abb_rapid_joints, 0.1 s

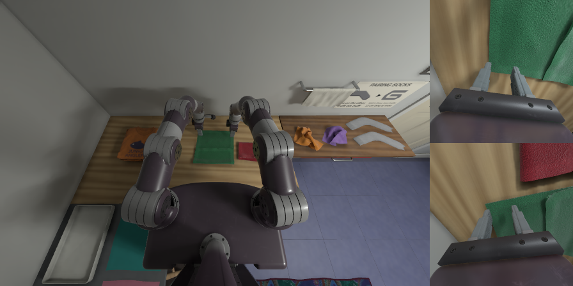R joints -8 66 20 56 0 38 -77, 558 -118 846, 0 0 -100, -100 9 0, 44. L joints -10 77 2 60 0 41 96, 571 97 845, -1 0 -100, -100 8 1, 44. Torso joints 796. Base. Head 0 60. Camera 11 1 1658, 50 0 -87, 0 -100 0
T_ROB_R: MoveAbsJ [-8.1,66.1,19.8,56.1,-0.1,37.6,-76.5], vmax, fine, tool0;
T_ROB_R: g_MoveTo 44.0;
T_ROB_L: MoveAbsJ [-10.2,77.0,2.2,60.3,0.3,40.8,95.6], vmax, fine, tool0;
T_ROB_L: g_MoveTo 44.2;
Set_torso [795.7];
Set_base [0.0,0.0,0.0];
Set_head [0.0,60.1];

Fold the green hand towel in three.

T_ROB_R: MoveAbsJ [-8.2,67.9,19.2,54.6,-0.1,38.1,-77.0], vmax, fine, tool0;
T_ROB_L: MoveAbsJ [-10.2,78.0,2.2,59.5,0.3,40.7,95.6], vmax, fine, tool0;
